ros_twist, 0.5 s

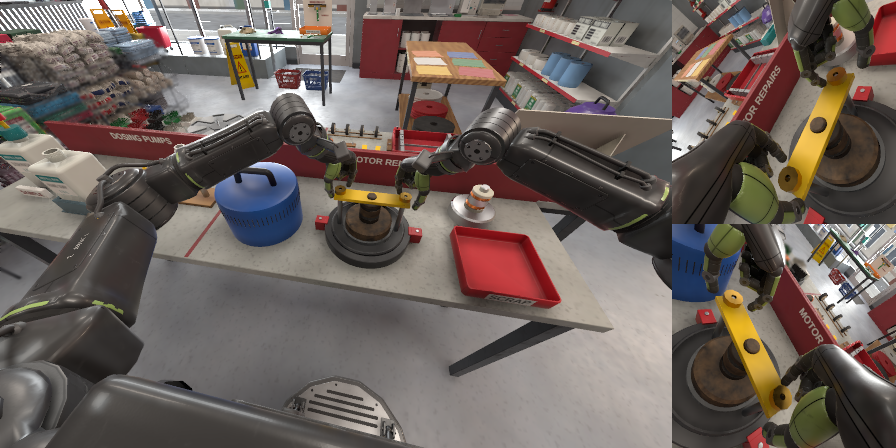R 544 -78 161, -1 0 -100, 81 58 0, 30, tips 15 16 125, 16 78 125, 6 43 74, -10 40 66, -22 39 59. L 549 89 161, 0 0 -100, -82 58 0, 30, tips 15 -16 124, 15 -78 126, 6 -43 74, -10 -40 66, -21 -39 60. Base. Camera 102 15 521, 66 13 -74, 19 -98 0

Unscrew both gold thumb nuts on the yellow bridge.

right_twist: {linear: {x: -0.070, y: -0.023, z: 0.002}, angular: {x: 0.00, y: 0.00, z: 0.00}}
right_gripper: {position: 0.028}
right_thumb: {thumb_x: 0.000, thumb_y: 0.000, thumb_z: 0.000}
right_index: {index_x: -0.001, index_y: -0.005, index_z: 0.000}
right_middle: {middle_x: 0.000, middle_y: 0.000, middle_z: 0.000}
right_ring: {ring_x: 0.000, ring_y: 0.000, ring_z: 0.000}
right_little: {little_x: 0.000, little_y: 0.000, little_z: 0.000}
left_twist: {linear: {x: -0.021, y: 0.027, z: -0.001}, angular: {x: 0.00, y: -0.01, z: 0.00}}
left_gripper: {position: 0.030}
left_thumb: {thumb_x: 0.000, thumb_y: 0.000, thumb_z: 0.000}
left_index: {index_x: 0.000, index_y: 0.000, index_z: 0.000}
left_middle: {middle_x: 0.000, middle_y: 0.000, middle_z: 0.000}
left_ring: {ring_x: 0.000, ring_y: 0.000, ring_z: 0.000}
left_little: {little_x: 0.000, little_y: 0.000, little_z: 0.000}
cmd_vel: {linear: {x: 0.000, y: 0.000}, angular: {z: 0.000}}
